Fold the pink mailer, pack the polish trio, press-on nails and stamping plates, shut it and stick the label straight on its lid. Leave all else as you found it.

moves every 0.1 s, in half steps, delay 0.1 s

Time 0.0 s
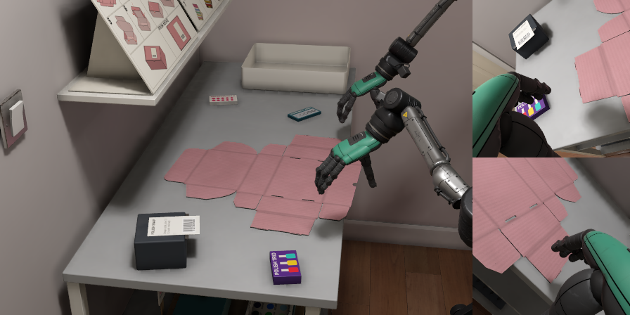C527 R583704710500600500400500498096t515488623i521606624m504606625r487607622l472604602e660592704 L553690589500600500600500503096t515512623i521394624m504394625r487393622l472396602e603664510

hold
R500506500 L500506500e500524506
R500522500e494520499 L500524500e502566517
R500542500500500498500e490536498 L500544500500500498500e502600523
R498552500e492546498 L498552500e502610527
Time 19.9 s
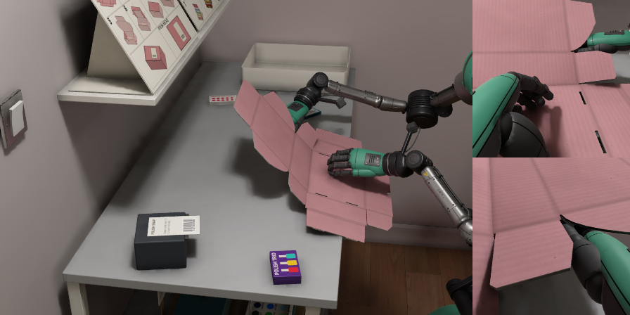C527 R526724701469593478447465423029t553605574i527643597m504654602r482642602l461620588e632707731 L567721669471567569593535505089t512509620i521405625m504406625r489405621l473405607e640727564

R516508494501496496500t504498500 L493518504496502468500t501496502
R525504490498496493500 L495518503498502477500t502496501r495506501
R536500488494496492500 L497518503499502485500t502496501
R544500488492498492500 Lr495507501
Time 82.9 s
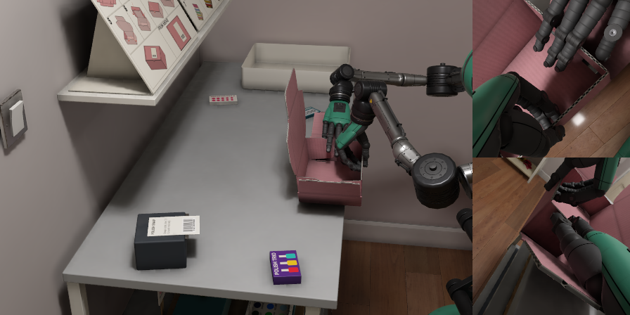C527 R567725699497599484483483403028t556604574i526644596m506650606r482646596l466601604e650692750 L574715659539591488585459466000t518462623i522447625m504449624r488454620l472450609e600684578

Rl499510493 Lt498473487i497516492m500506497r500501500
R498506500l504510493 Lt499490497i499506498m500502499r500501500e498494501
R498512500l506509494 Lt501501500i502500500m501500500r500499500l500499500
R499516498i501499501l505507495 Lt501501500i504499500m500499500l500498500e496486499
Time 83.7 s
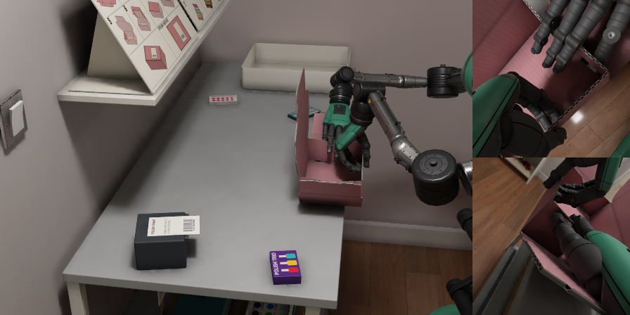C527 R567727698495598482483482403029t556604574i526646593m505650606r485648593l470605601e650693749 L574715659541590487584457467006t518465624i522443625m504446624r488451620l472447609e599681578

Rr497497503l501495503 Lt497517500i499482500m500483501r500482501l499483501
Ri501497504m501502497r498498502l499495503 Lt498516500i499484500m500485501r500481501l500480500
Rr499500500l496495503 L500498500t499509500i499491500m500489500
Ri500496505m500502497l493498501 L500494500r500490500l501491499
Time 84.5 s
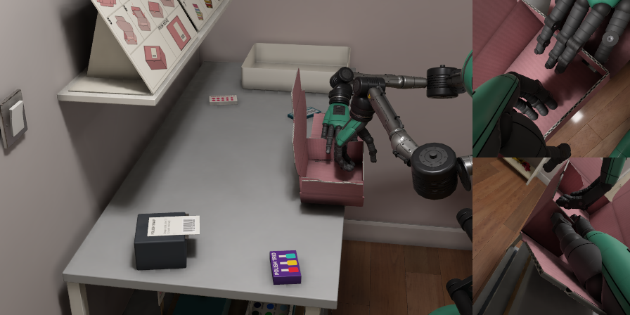C527 R567727698496598482483481403030t556604574i525646593m505651606r482647594l464599605e650693749 L574711659541590487584457467047t515484624i522423625m504423625r488422622l472420609e598677577

Rl506511493 L510450492505502522500e499492479
Rt499501500r499498503l504511492 L512452484508504527500
Rm501502497r499497504 L510454476509510529500
Rt498501500i500497504l501507495 L497456452510518525500
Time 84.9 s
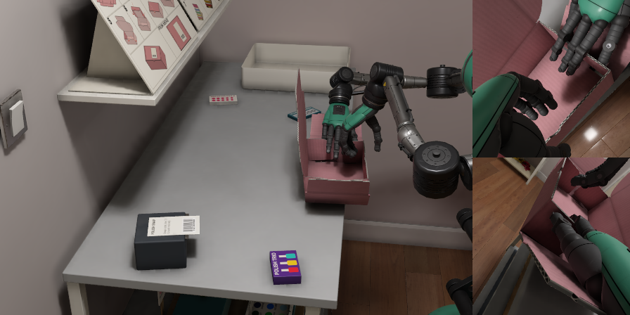C527 R567727698496598482483482403029t556604574i525646593m505650606r483649591l469605602e650693749 L576701657525596490589474463047t515484624i522423625m504423625r488422622l472420609e598674572

Rr499495506l501506496 L487460427510526519500
Rl501505496 L481462411509532515500
L478462406509534513500
L476468404509532513500
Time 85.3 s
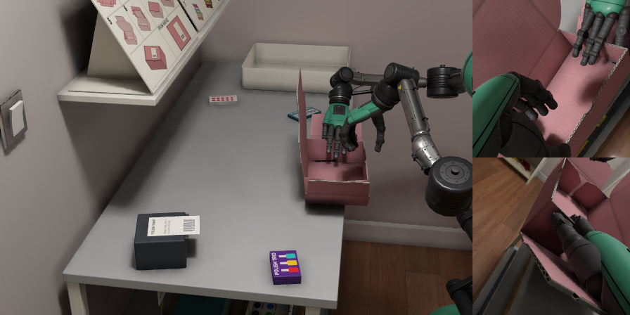C527 R567727698496598482483481403029t556604575i525646593m505650606r484648593l469605601e650693749 L573692641508600495582490444047t515484624i522423625m504423625r488422622l472420609e600674554

L479474400511530513500
L483486395513528514500
L486496391516526512500e586512396
L488500390516526512500
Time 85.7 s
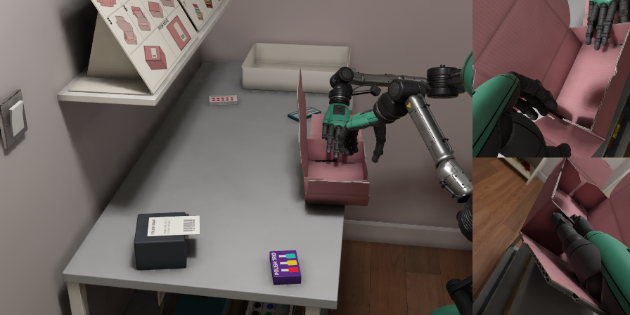C527 R567727698496598482483481403029t556604575i525646593m505650606r484648593l469605601e650693749 L568688619497600503568505427047t515484624i522423625m504423625r488422622l472420609e613677532

L488500390516526512500
L486506400517524513500
L482512413519524513500
L477518435521524514500
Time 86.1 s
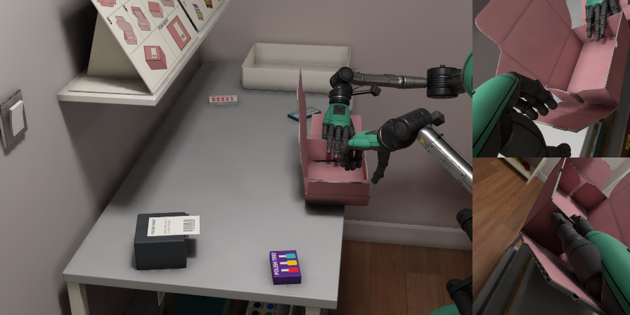C527 R567727698496598482483482403029t555604575i525646593m505650606r484648593l469605601e650694749 L565688597489598518552521417047t515484624i522423625m504423625r488422622l472420609e633678513

L473524452524522512500
L475524467522518512500
L483518477515512508500
L490510489507506504500
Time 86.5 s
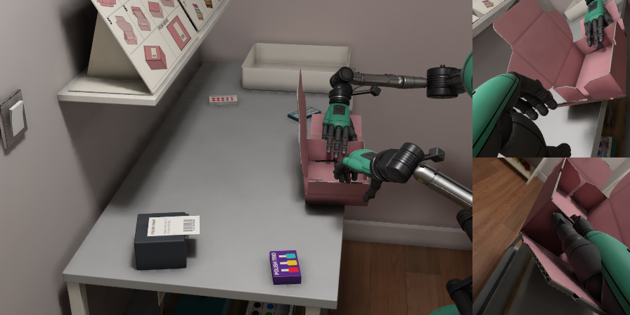C527 R567727698496598482483482403029t556604575i525646593m505650606r484648593l469605601e650693749 L560692588484592535537539416047t515484624i522423625m504423625r488422622l472420609e643681510

hold
L500500502
hold
L500504498500500500500
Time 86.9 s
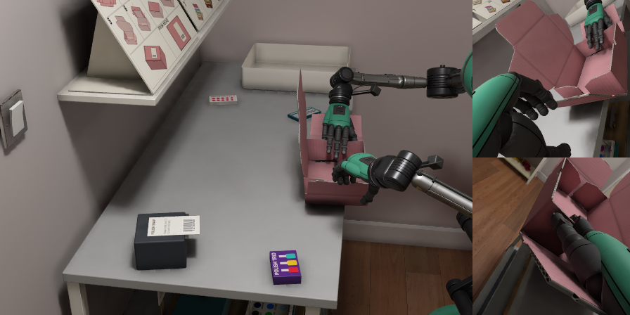C527 R567727698496598482483482403029t556604575i525646593m505650606r484647593l469605601e650693749 L560693587484591538535541416047t515484624i522423625m504423625r488422622l472420609e644682510

R500514500 L506518491507500504500
R500518500 L510534486515502506500
L513554491523504508500
R502520500 L508564502528506511500e537530501
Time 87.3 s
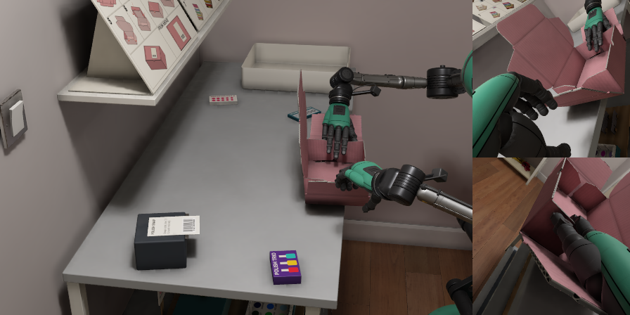C527 R567727698495598482483481403029t556604574i524646593m505650606r484648593l470605601e650694749 L561698585481588544533548419047t515484624i522423625m504423625r488422622l472420609e648682508

L496556534528510511500
L482534564525518508500
L473508576515528506500
L472482571507534506500
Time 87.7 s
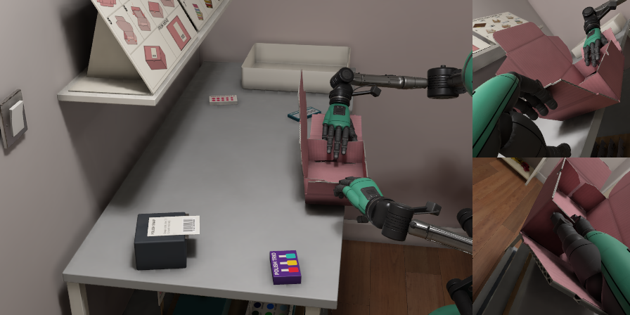C527 R567727698495598481483481403029t556604574i524646593m505651606r484648593l470605601e650694749 L560707595482576563521565427047t515484624i522423625m504423625r488422622l472420609e649694513

L479470567499532506500
L486470566495528505500
L491476570488524505500e435486539
L494482575484518508500e440480535
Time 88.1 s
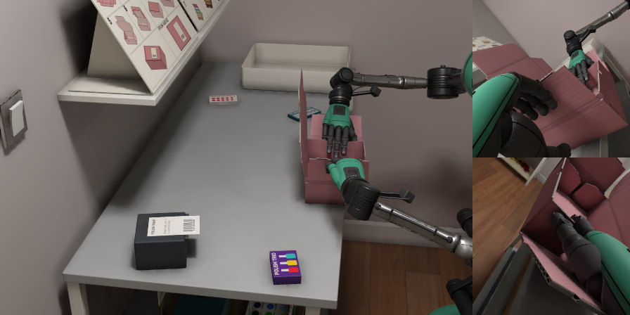C527 R567727698495598481483480403029t556604574i524646593m505651606r484648593l470605601e650694749 L556701610493576565501565424047t515484624i522423625m504423625r488422622l472420609e632699525

L497488578477512511500e447476532
L498494574470508511500m499499500
L498500559467504510500
L499510547467500510500
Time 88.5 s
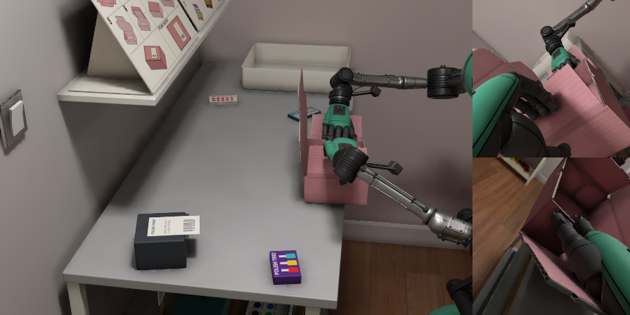C527 R567727698495598481483480403029t556604574i524646593m505651606r484648593l470605601e650694749 L556700625493587550489549413045t515484624i521427625m504423625r488422622l472420609e620693533

L500520535464498512500i499494501
L500526525464498512500i499494501
L498534518464498512500i499494500m501500500
L498542516468498513500i500496500
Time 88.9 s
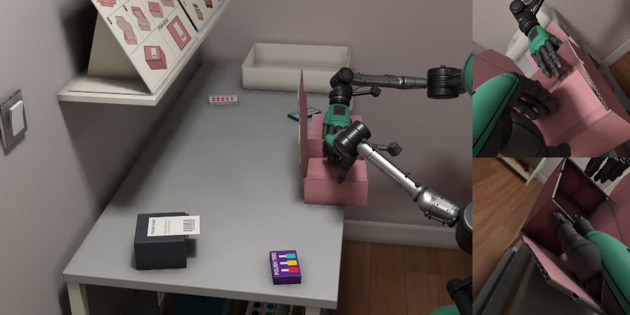C527 R567727698495598481483480403029t556604574i524646593m505651606r484648593l470605601e650694749 L556704630485596525487524404047t515484624i521423625m503422625r488422622l472420609e613687537

L500542510474498512500
L499536506481498510500
L497524503
L498510501496500501500i501501500
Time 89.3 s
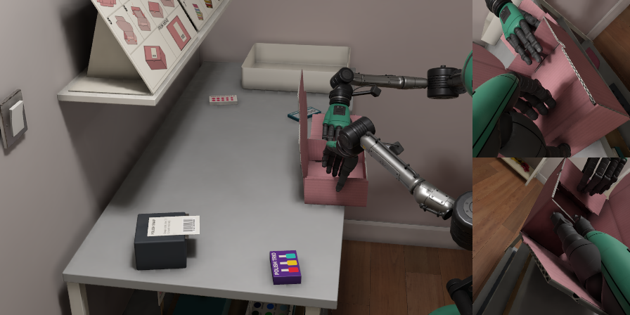C527 R567727698495598481483480403030t556604574i524646592m505651605r484648593l470605601e650694749 L556712632477597509487506401049t515484624i521419625m504422625r488422622l472420609e610685540

L498504500t500495500i500502500m500501500r500504500l500504500
L498502500500500500500t500492499i500504500m500502500
hold
Li500504500m500503500l500502500
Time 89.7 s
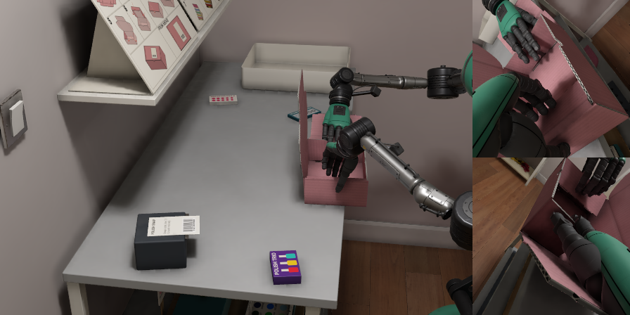C527 R567727698495598481483480403030t556604574i524646592m505651605r484648593l470605601e650694749 L556712632476597508487505401047t515482624i521420625m504422625r488426622l472423609e610685540

Li500504500r500501500
L498502501500500502500t500494500i500504500
L498506500502502507500t500492499i500505499m500503499r500501500l500501500
L497512497505502514500t500491499r500501500
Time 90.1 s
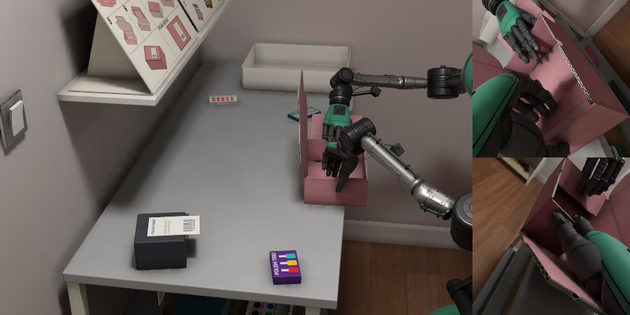C527 R567727698495598481483480403030t556604574i524646592m505651605r484648593l470605601e650694749 L556712632475596508487505401045t515482624i521421626m504424625r488427622l472425609e610685540

L493520494509504521500t501490498i500506499m500503499r500502500l500502500
L491524494514506528500t501489499e533520467
L491528494515508531500t501489499i500506500m500502500e537522466
L494528492515508531500t500490498i500506499m500502500r500501500l500501500
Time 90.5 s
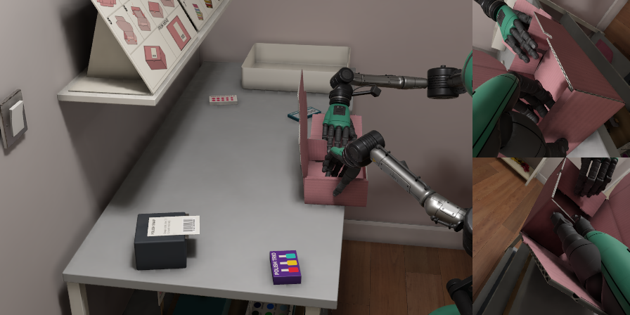C527 R567727698495598481483480403030t556604574i524646593m505651605r484648593l470605601e650694749 L554715630460590517482510402036t516477624i521425625m504427624r488428622l472426609e615688535

L493524494512506526500t500489498i500508499m500504500r500502500l500502500
L493518494508504518500t501489498i500508499m500504500r500503500l500503500
L495510497503502511500t501489498i500508500
L497504497t501488497i500507499m500503500r500503500l500503500
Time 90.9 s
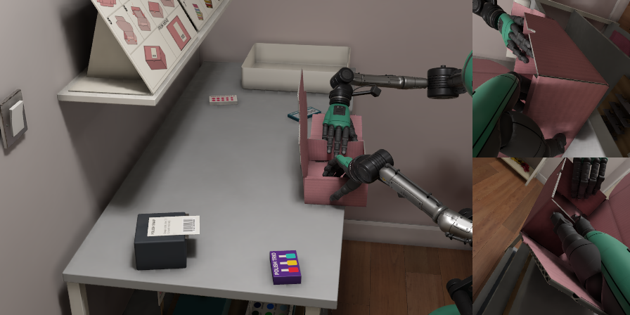C527 R567727698495598481483480403030t556604574i524646592m505651605r484648593l470605601e650694749 L553719629446580525476514404025t515471623i521430624m504431624r488431622l472429609e622693530

L497502497t501487497i500508499m500504500r500503500l500503500
Lt501486496i500508498m500505499r500503500l500503500
L496500499t502486496i500509498m500504499r500503500l500503500
L499498498t502485495i500509498m500504499r500503500l500503500
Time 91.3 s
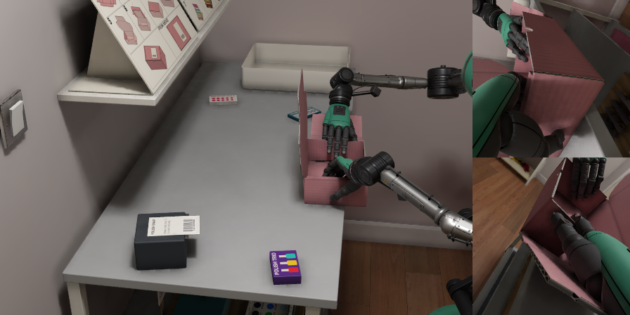C527 R567727698495598481483480403030t556604574i524646593m505651605r484648593l470605601e650694749 L553719628445580525476514404016t515466622i521435624m504436624r488434622l472432609e623693529

L499498498t502485495m500504499r500503500l500503500
Lt502485495i499508498
L500498502t502485495i499507498m500503500r500503500l501503500
L500498502t503484494i499507498m500503500
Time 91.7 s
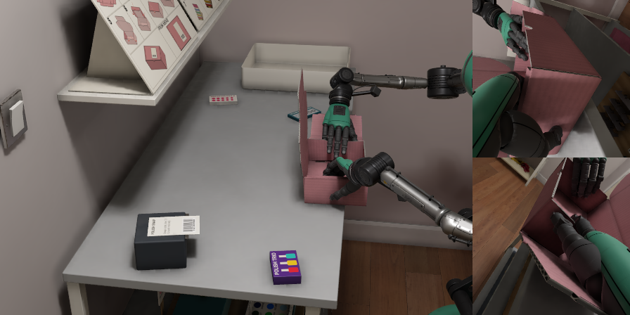C527 R567727698495598481483480403030t556604574i524646593m505651605r484648593l470605601e650694749 L552719627445580525476514404006t515461621i521441623m504439623r488438621l472435609e623693528

Lt503483493i500508497m500505499r500503500l500503500
Lt503482493i500510497
Lt503480492i500511497m500506498r500503500l500502500
Lt504479491i499511496m500507498r500504498
Lt504477489i499513495m500508497r500505498
R500516502 Lt504476489l501502500
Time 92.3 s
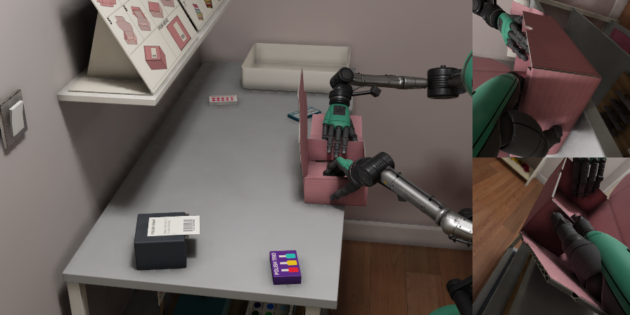C527 R567727698495598481483480403030t556604574i524646593m505651605r484648593l470605601e650694749 L553719627445580525476514404004t515460622i521441624m504441624r488440622l472438609e623692528

R500512502 L497498503t504474488i500514495m501508497
R493508502 L489498503t504473487
R484504504507502498500 L478496507502502500500m501509496l500502499
R472506505m500499501l496495504 L463496507t504472486i499515494
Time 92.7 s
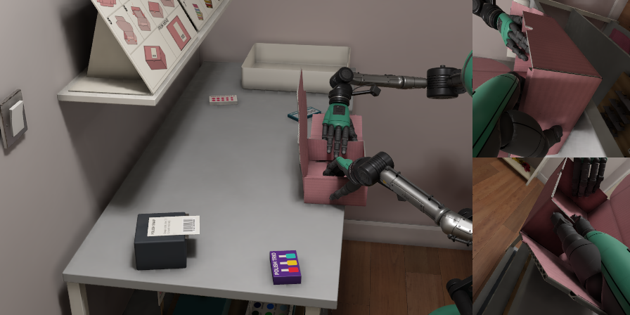C527 R567727698496598482483481403029t556604574i525646593m505650606r484648593l470605601e649694749 L552719627446580525476514404004t515460622i521442624m505442624r487441621l473439609e623693529

R461506507505504497500i501498502l493494504 L454498509502502499500t505471485
R459508508503506497500m500501499l492494504 L450500510500504500500
R459508508503506497500m501502497l495494503 L450500510500504500500t504472486i498513494l500502500
R459506508t498501500l500496502 L452500509502502500500
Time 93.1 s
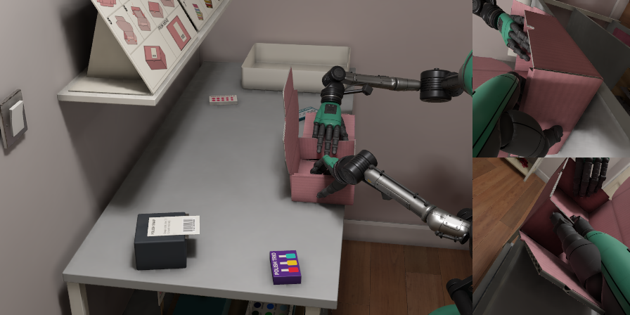C527 R560727700496598483481482403027t556604575i525644595m505648608r483646596l464599605e643695746 L543718629446580527473514405004t516460623i522442624m505442624r487441621l473439609e618693535

R461506507502504499500t497501500i500499502m501501499l504502499 L455502507502502500500t504473487
R472506505502504499500 L466506506
R483504504 L478514505
R491498502t499500500l505508495 L489520501
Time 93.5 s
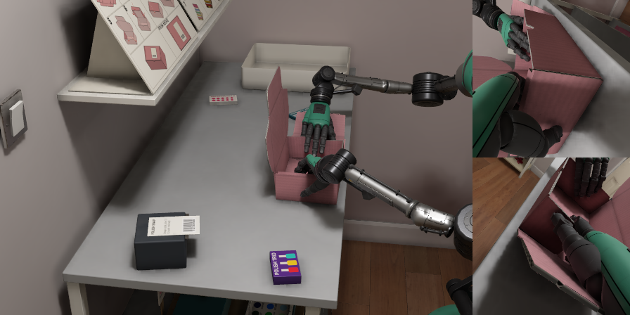C527 R552727701495598483479482404028t554604575i525645595m506649607r483645596l466596607e637696743 L534719631447580528471514405004t515460623i520442624m505442624r487441621l472439609e613693542

R496490501502502499500 L496526499500500500500
R496474501t501500500l503507496 L498530500i500513495m500510495r501505498l501503499
R498454501 L498534500t506472486
R506438508500502498500t499501500l500505497 Lt506470484i500515494m500508497
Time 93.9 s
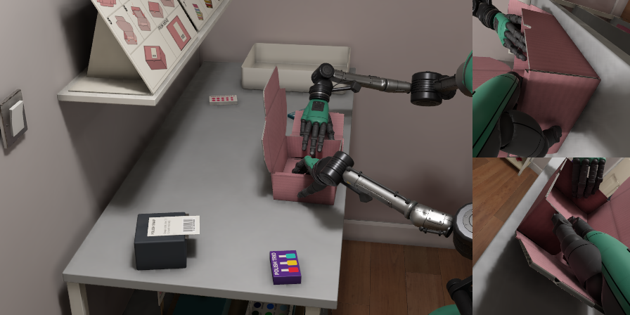C527 R551724701495599484478484404027t554604575i525643597m506650606r482645597l471599605e636695742 L533720631446579529470514406003t514460622i520442624m505442624r487441621l472439609e613693543

R519430515502506499500
R544436521505514497500l498504498
R568446523507522496500l497503499e579446557
R577458521507522496500e590442553
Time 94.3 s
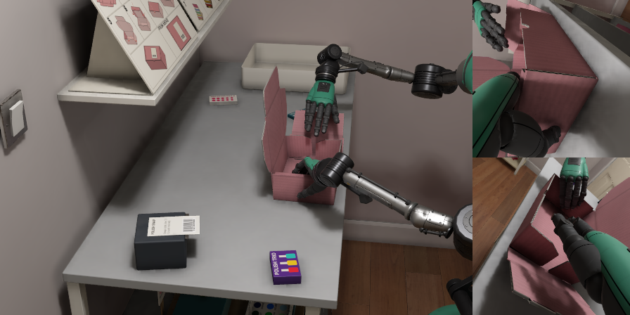C527 R557710704495599486473486405027t553605575i525643597m506650606r482644597l471602604e640690747 L533720631446579529470515406003t513460622i519442624m505441624r488441621l472439609e613694543

R575464514507520496500e578476527 Li501515494r500504499l501502500e500502500
R573466514508520494500e565522504
R582462520508524494500e560548490
R581464524508526494500e553550484 Lt506472485i500514494r501505498
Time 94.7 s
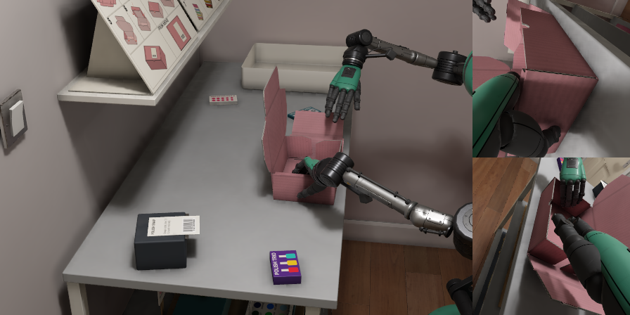C527 R574700708496600493458492410027t553605575i525643597m506650606r482644597l468604603e657685754 L533720631446579529471514406003t513460622i520442624m505441624r487440622l472438609e613693542

R565472522505522495500e539538485
R539482516505514495500
R517494508
hold
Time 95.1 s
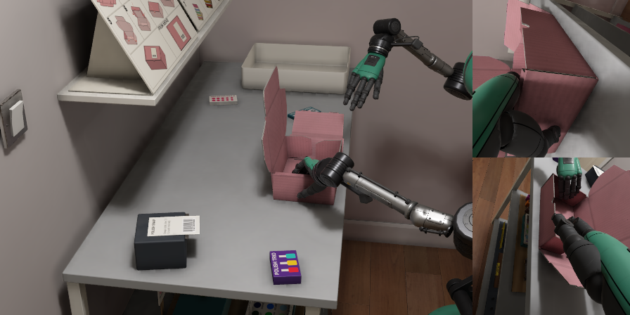C527 R588694712497600498444497417027t553605575i525643597m506650606r482644597l468604603e666693751 L533720631446579529471514405003t513460622i521442624m505441624r488440622l472438610e613693542

hold
hold
hold
R494504500
R491504502
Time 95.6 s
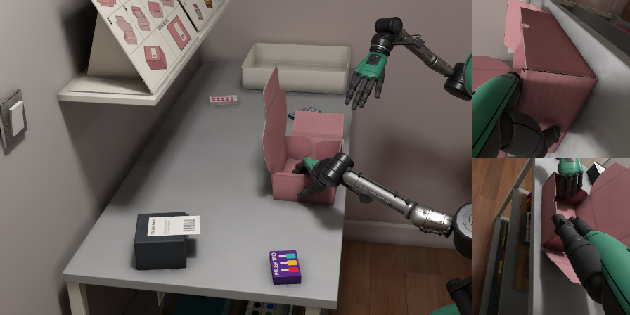C527 R589693712499600499444498417027t553605575i525643597m506650606r482644597l468604603e666693751 L533720631446579529471514405003t513460622i521442624m505441624r488440621l472438610e613693542

hold
hold
hold
Rt506497501i500497503m500499501
Rt521476515i498488512m499492507r501497504
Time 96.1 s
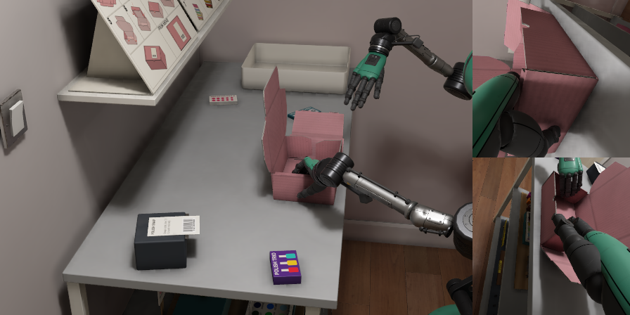C527 R589694713499600499444498417027t553605575i525643597m506650606r482644597l468604603e666693751 L533720631446579529471514405003t513460622i521442624m505441624r488440621l472438610e613693542

Rt520445534i497478519m499480514r502488511l501500500
Rt492417546i496470522m498469516r504476519l502500500
Rt446406535i498479514m498470512r504470519l503501500
Rt447437519i499485508m499476505r503479512l503501500
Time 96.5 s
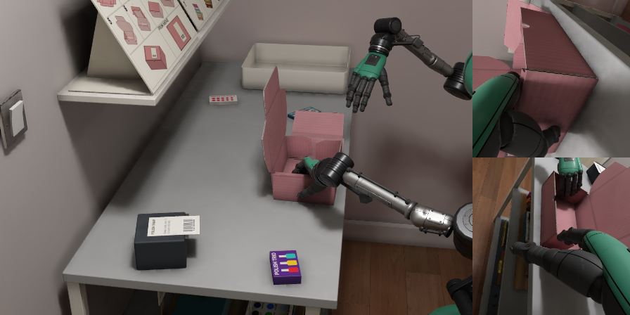C527 R589694712499600499444498417065t568541615i522618619m505624623r485627612l469604602e666693751 L533720631446579529471514405003t513460622i521442624m505441624r488440621l472438610e613693542

Rt461463501i500491504r502485506
Rl501501500
Rt493497499m500498500r500495501l501500500
Rt496507500i500493501m500493500r500492500l501496503
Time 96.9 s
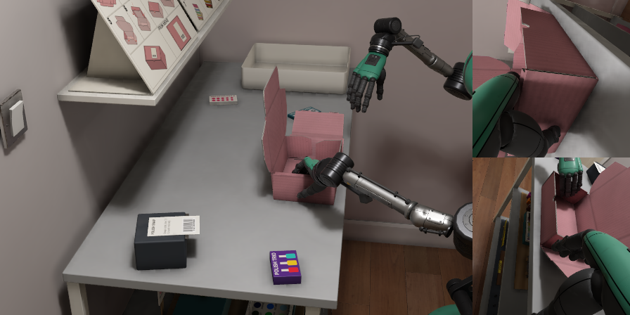C527 R589694712499600499444498417096t518490624i521606624m504606625r488608621l471604602e666693751 L533720631446579529471514405003t513460622i521442624m505441624r488440621l472438610e613693542

Rt498511501i500488501m500488500r500487500l501491505
Rt499512500i500488501m500488500r500487500
Rt500510500i500488500m500488500r500487500l500494503
Rt500510500i500488500m500488500r500487500l500492503
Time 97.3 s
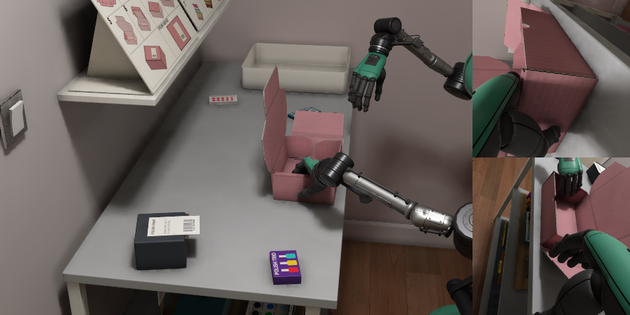C527 R589694712499600499444498417077t515502625i521593626m504594625r488594621l472596607e666693751 L533720631446579529471514405003t513460622i521442624m505441624r488440621l472438610e613693542

Rt500512500i500489500m500488500r500487500l500489502
Rt500506500i500494500r500495500
Rt500511499i500495500m500498500r500497500l500493500
Rt500500499i500498500m500498500r500497500l500498500
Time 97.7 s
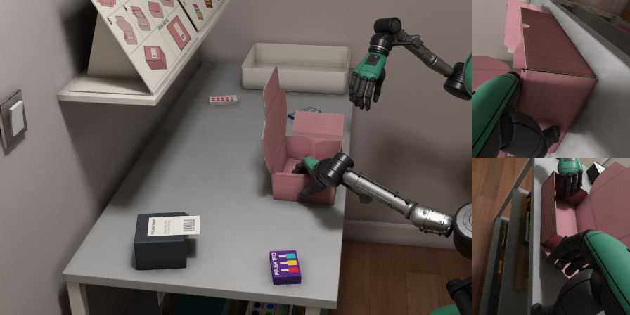C527 R589694712499600499444498417053t515513625i521581626m504581625r488581621l472584609e666693751 L533720631446579529471514405003t513460622i521442624m505441624r488440621l472438610e613693542

Rt500502500i500497500m500496500l500496500
Rt501511498i500492499m500494499
Rt500499501i500499500m500499500l500499500
Rt500499500i500501500m500499500l500499500
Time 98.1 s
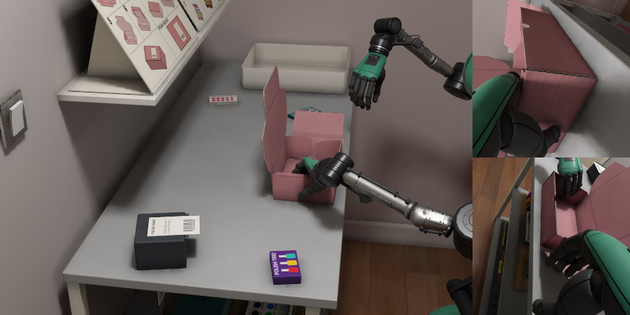C527 R589694713499600499444498417040t516521624i521575625m504577625r488578621l472580609e666693751 L533720631446579529471514405003t513460622i521442624m505441624r488440621l472438610e613693542

Ri500503500
R496504501498502501500
R496508501
R497516503492506506500
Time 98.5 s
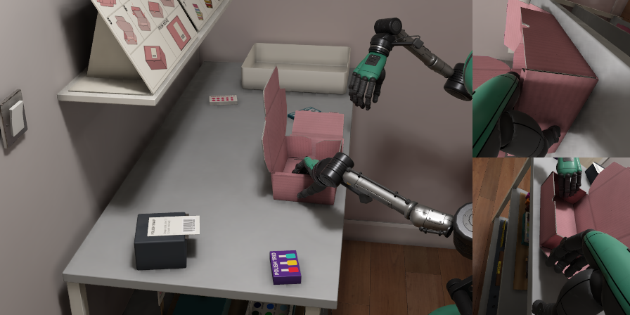C527 R588694712498600498443497418045t515517624i521577625m504577625r488578621l472580609e666694751 L533720631446579529471514405003t513460622i521442624m505441624r488440621l472438610e613693542

R499526506486512513500
R500534508481516518500
R501540511479518519500
R501542511479518519500
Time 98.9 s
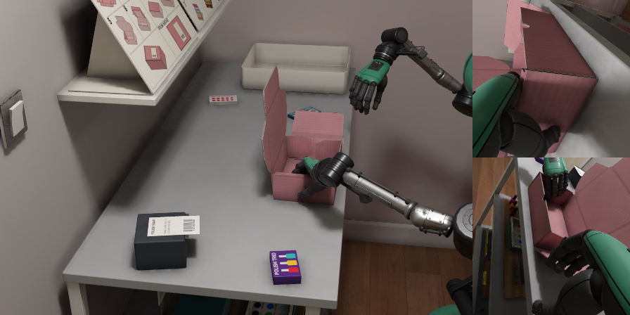C527 R589699713486598487437482424045t515517624i521577625m504577625r488578621l472580609e672704744 L533720631446579529471514405003t513460622i521442624m505441624r488440621l472438610e613693542

R501542511478518521500
R501542511478520521500
R501542511479520519500
R491540512479514519500
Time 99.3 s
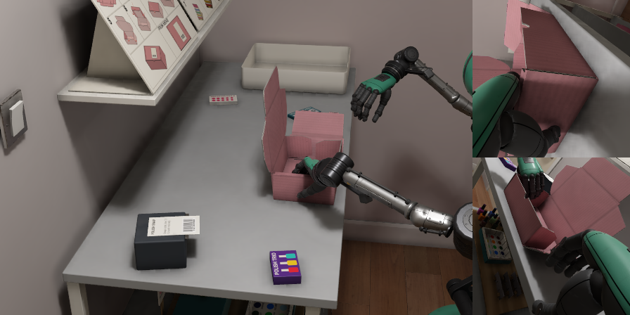C527 R589708715468591475432459439046t515517624i521578625m504577625r488578621l472580609e683718727 L533720631446579529471514405003t513460622i521442624m505441624r488440621l472438610e613693542

R473536516479504518500
R445528521482492514500
R417520527486478513500
R403512525489470512500
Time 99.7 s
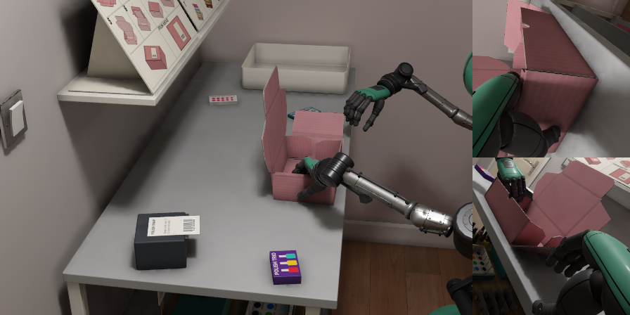C527 R581714718457582462438443446046t515517624i521578625m504577625r488578621l472580609e683724718 L533720631446579529471514405003t513460622i521442624m505441624r488440621l472438610e613693542

R403508519489468510500
R414496499492468508500
R430482474494468507500
R449468456497472505500
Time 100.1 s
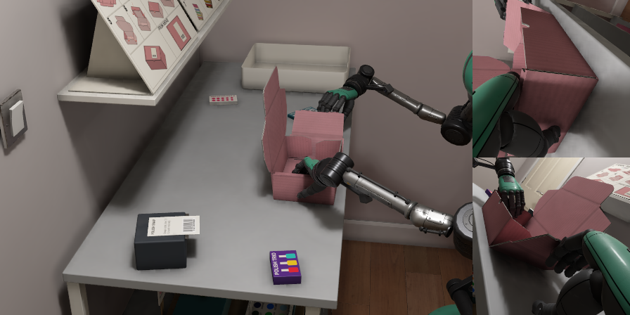C527 R562714719463576446457435438045t515517624i521577625m504577625r488578621l472580609e661720728 L533720631446579529471514405003t513460622i521442624m505441624r488440621l472438610e613693542

R463458450499474504500
R470460445503476503500
R471466443507480504500
R470474437512482503500
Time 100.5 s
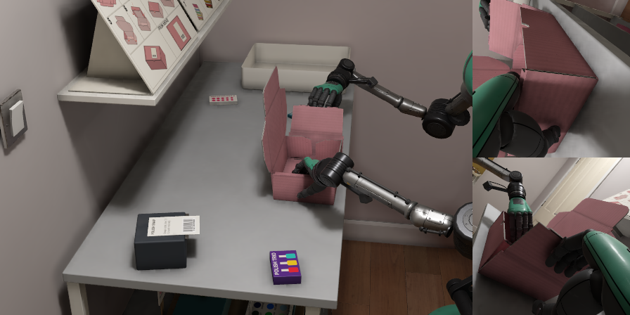C527 R555706708472575440472434430045t515517624i521578625m504577625r488578621l472580609e646715730 L533720631446579529471514405003t513460622i521442624m505441624r488440621l472438610e613693542

R472482431516484502500m500501500
R472490431522488501500
R474496432529492501500
R477504443533496500500
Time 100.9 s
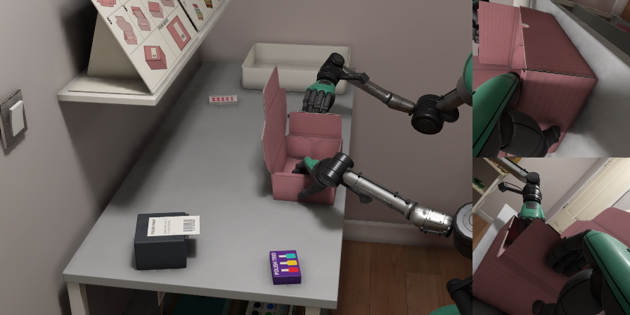C527 R550702693477583449482445419045t515517624i521576625m504577625r488578621l472580609e637711729 L533720631446579529471515405003t513460622i521442624m505441624r488440621l472438610e613693542

R482512456535500500500
R485518468535502500500i500506501
R487524476535504498500
R490534483537504501500i500506501
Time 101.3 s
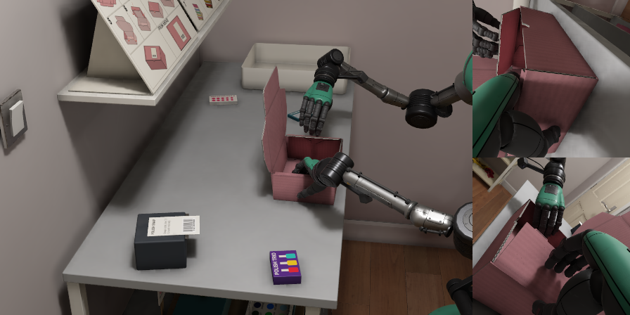C527 R547705685478593472482468407044t515517624i521575625m504577625r488578621l472580609e631707730 L533720631446579529471514405003t513460622i521442624m505441624r488440621l472438610e613693542

R491542487536502503500i499505501
R492544490530502503500
R494540492522502503500
R497528497512500501500i500499500
